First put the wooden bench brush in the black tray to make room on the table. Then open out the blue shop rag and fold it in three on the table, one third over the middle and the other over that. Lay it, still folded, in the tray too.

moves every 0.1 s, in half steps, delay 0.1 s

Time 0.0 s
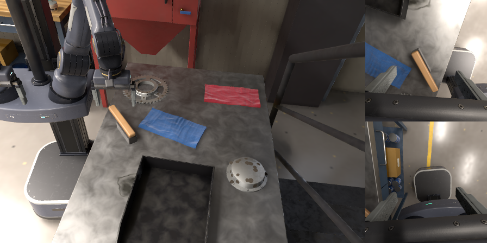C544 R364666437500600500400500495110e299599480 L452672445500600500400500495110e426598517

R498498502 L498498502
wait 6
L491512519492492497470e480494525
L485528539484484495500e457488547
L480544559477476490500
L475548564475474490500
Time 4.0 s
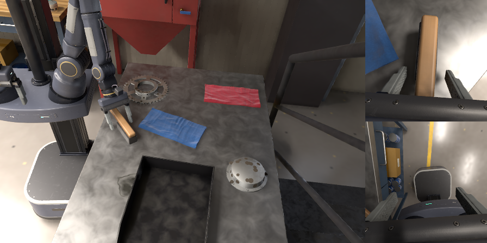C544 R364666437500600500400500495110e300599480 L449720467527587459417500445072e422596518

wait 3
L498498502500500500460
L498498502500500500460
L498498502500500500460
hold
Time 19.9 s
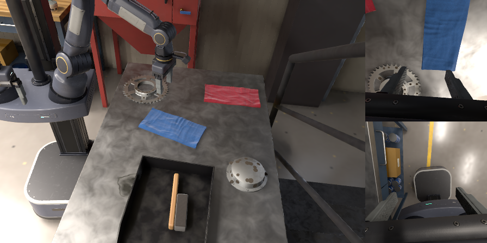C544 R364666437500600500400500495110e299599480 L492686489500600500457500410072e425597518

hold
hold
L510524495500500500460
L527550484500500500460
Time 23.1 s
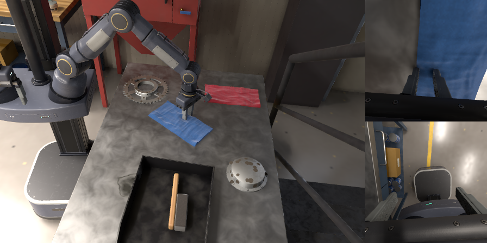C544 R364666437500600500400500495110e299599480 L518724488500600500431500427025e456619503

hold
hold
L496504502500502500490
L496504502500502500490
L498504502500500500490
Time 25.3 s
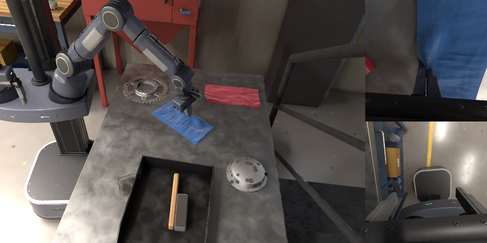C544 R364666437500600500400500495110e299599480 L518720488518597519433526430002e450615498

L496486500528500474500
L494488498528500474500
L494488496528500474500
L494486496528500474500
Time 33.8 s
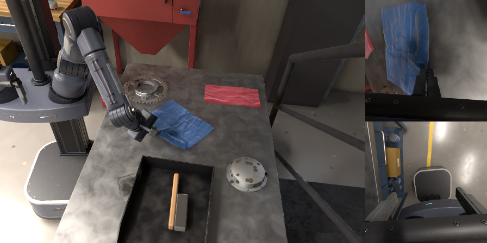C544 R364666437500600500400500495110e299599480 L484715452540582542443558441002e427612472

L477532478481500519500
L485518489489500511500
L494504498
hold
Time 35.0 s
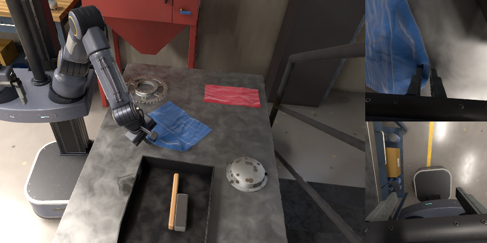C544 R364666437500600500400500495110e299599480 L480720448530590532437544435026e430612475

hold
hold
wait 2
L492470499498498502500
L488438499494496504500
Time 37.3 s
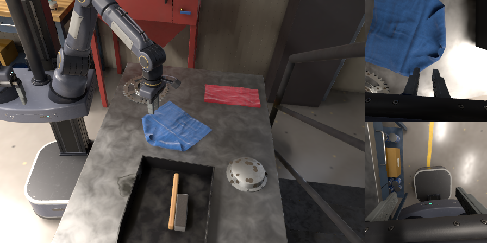C544 R364666437500600500400500495110e299599480 L484692459500600500458500409023e430600505

L569562461500480498500
L567562461498480498500
L559564464498482498500
L550568469498484498500
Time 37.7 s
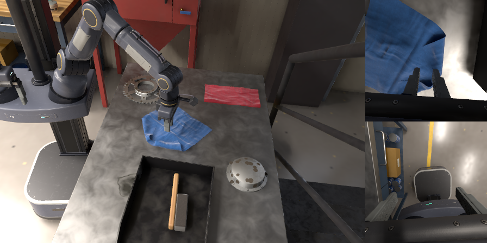C544 R364666437500600500400500495110e299599480 L499706450500600500472500404023e440611487

L531566482498490500500
L510556495500496500500
L500540500
L498522502
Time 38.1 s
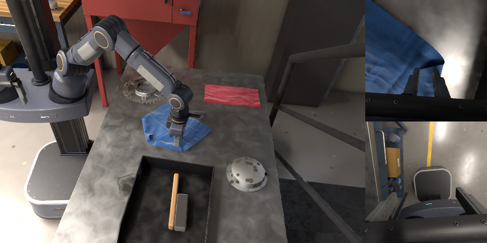C544 R364666437500600500400500495110e299599480 L507721445499600501480500402023e448622478

L498508502
L498502502
hold
hold
L498502502500500500490
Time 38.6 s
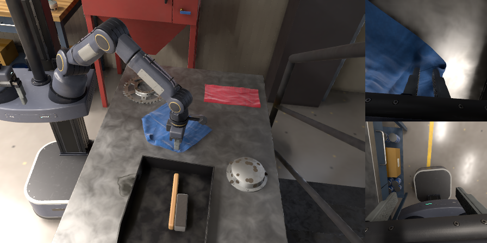C544 R364666437500600500400500495110e299599480 L507724445500600500480500402023e448623477

L498502502500500500490
L498504502500500500490
hold
L498502502
L496502502500500500493
L496502502500500498493
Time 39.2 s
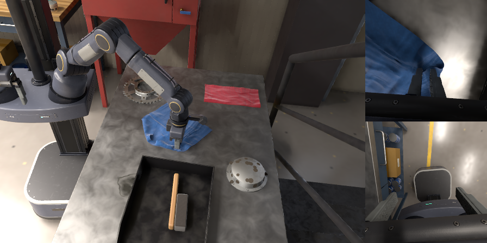C544 R364666437500600500400500495110e299599480 L507724445500600500480500402007e448623477

hold
hold
L498504504
L498504504500500502490
hold
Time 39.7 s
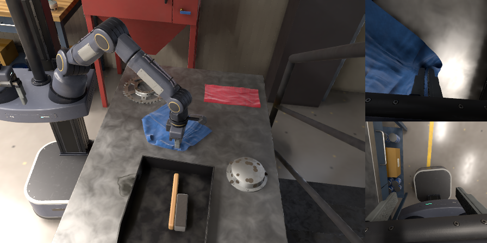C544 R364666437500600500400500495110e299599480 L507724445501600500480500402006e448623477

hold
hold
L496502504
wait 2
L498492502512500499500
L496486502522500496500
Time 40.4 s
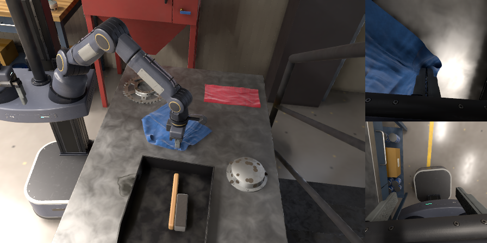C544 R364666437500600500400500495110e299599480 L507723445500600501481501402001e448623477

L496482500528500494500
L498476500533500492500
L498478498535500492500
L496482496534500494500
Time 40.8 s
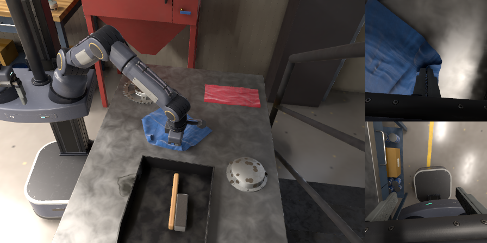C544 R364666437500600500400500495110e299599480 L507720445505597523481523405001e445626469

L495482488534500494500
L494482477530500494500
L489486459514500497500
L484496441494502500500
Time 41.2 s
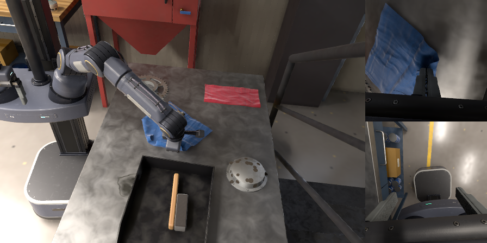C544 R364666437500600500400500495110e299599480 L506716440509589545483545413001e442635459

L488510447478500502500
L491522461470500506500
L494522477472500506500
L495518488478500504500
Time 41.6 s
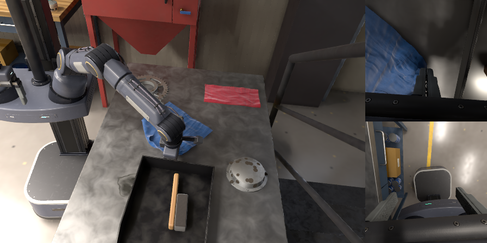C544 R364666437500600500400500495110e299599480 L503720429505596527481528406001e443635460

L496508494486500501500
L498500500
hold
hold
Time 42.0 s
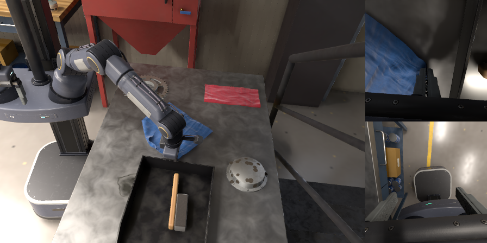C544 R364666437500600500400500495110e299599480 L503721428505598522481522404001e444634461

hold
L498498502500500500521
hold
hold
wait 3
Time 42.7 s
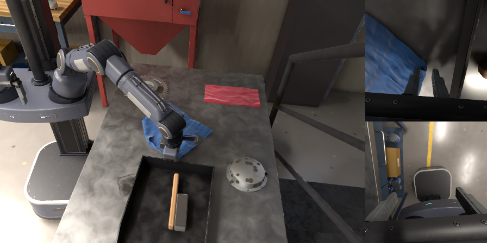C544 R364666437500600500400500495110e299599480 L503721428505598522481522404022e444634461

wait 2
L496468506498502502500
L493442510496506502500
L486438525494518502500
L479448541496528504500
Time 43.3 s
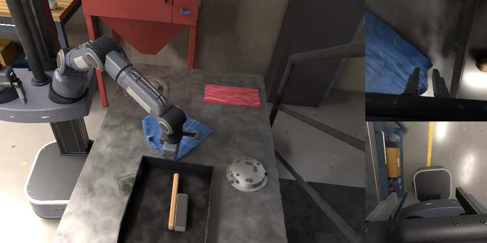C544 R364666437500600500400500495110e299599480 L503715429504598520479520404022e443630464

L475460546496534506500
L475474546496534506500
L475480546496534504500
L475480548496536504500
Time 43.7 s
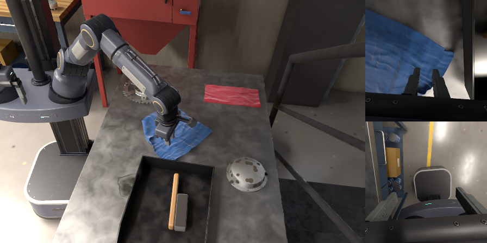C544 R364666437500600500400500495110e299599480 L498707438505599515456516412022e439617475

L473480548496536506500
L473482548496534506500
L475482548496534504500
L473480546496534504500
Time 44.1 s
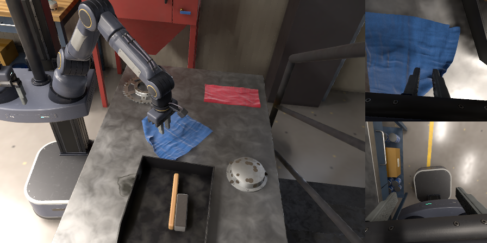C544 R364666437500600500400500495110e299599480 L493703448505599510433511426022e436608487

L473480548496534506500
L475482548496534506500
L475480548496536504500
L473480546496534504500
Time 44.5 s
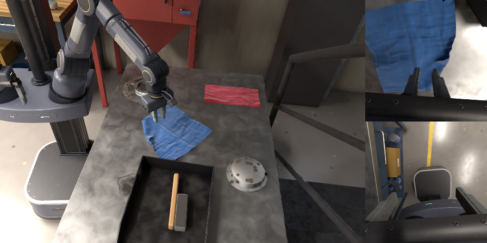C544 R364666437500600500400500495110e299599480 L488699459504600505416506447022e433602500

L473482546496534506500
L475482544498534506500
L479484537498526504500
L484488529498520502500
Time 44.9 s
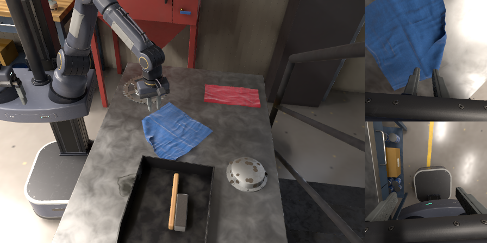C544 R364666437500600500400500495110e299599480 L482696469501600501404502471022e428599512

L491494517
hold
L498498502500500500500
hold
L498502502500500500503
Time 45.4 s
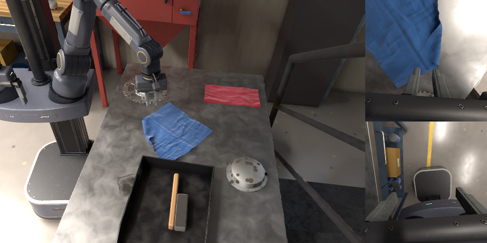C544 R364666437500600500400500495110e300599480 L480694472500600500402500480022e427598516

L498528498500496500500
L501560492500494500500
L503586486500492500500
L503596488500492500500
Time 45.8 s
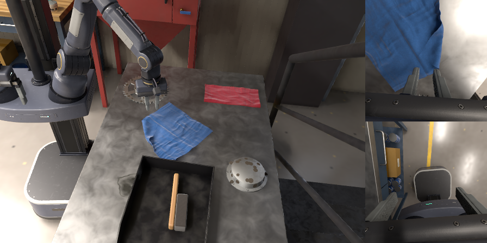C544 R364666437500600500400500495110e300599480 L481701471500600500403500478025e429599511

L500588494498494500500
L498568498
L498546502
L498526502500500498500
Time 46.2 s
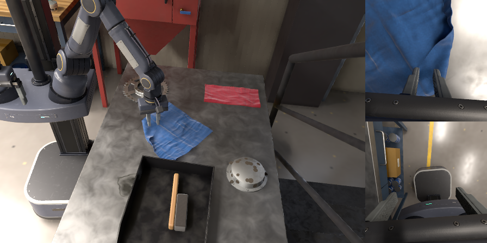C544 R364666437500600500400500495110e299599480 L481720469500600500404500473025e436604499

L498510502
hold
hold
hold
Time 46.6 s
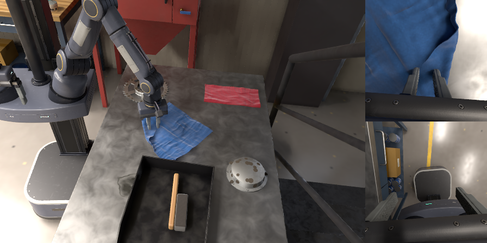C544 R364666437500600500400500495110e299599480 L481724469500600500404501473025e438606497

L498502502500500500490
L498502502500500500490
L498502502500500500490
hold
L498502502500500500492
L498502502500500500492
L498502502500500500492
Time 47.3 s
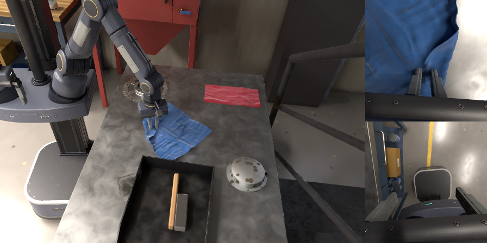C544 R364666437500600500400500495110e300599480 L481724469500600500404500473016e438606497

hold
L496500502500500500494
L496502502
hold
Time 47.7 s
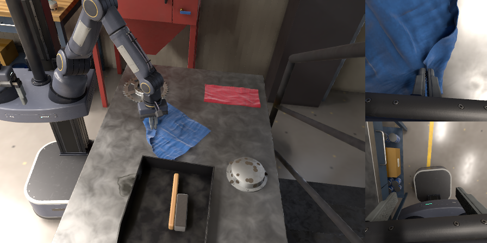C544 R364666437500600500400500495110e300599480 L481724469501600500404501473003e438606497

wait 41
L498498502
hold
hold
hold
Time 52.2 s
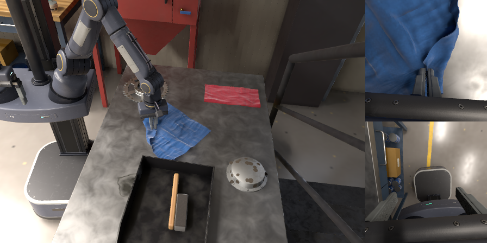C544 R364666437500600500400500495110e300599480 L481724469500600500404500473003e438606497

hold
hold
hold
hold
L498498502500500500521
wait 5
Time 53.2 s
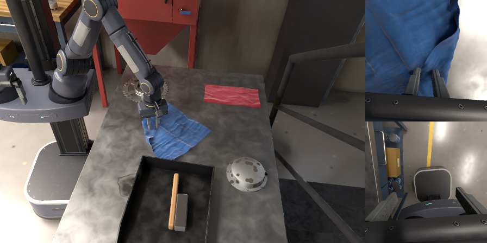C544 R364666437500600500400500495110e299599480 L481723469500600500404500473024e438606497

hold
hold
L496486502
L494474502
L492468501
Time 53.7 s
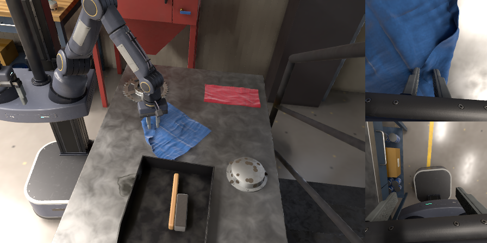C544 R364666437500600500400500495110e299599480 L481722469500600500404500473024e437605497

L490472499
L492484499
hold
L498498502
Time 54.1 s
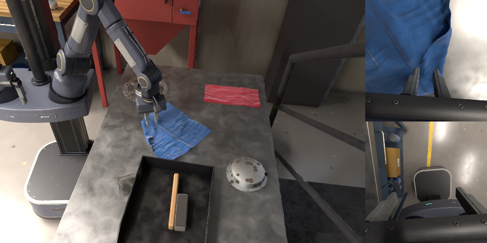C544 R364666437500600500400500495110e299599480 L480717469500600500404500473024e434603501

hold
L498502502500500500497
L494516500
L492528499
L494528500
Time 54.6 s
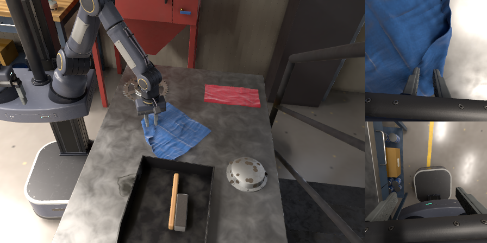C544 R364666437500600500400500495110e299599480 L479720469500600501404500473024e435604500

L498522502
hold
hold
L498502502
hold
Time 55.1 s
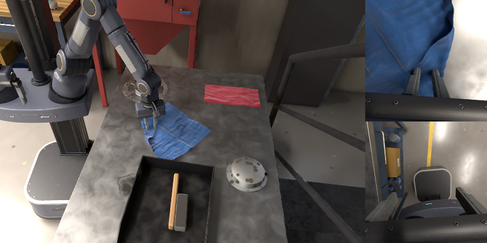C544 R364666437500600500400500495110e299599480 L479724469500600500404500473021e437605497

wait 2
L498502502500500500490
L498502502500500500490
L498500502500500500490
L498500502500500500493
L498502502500500500494
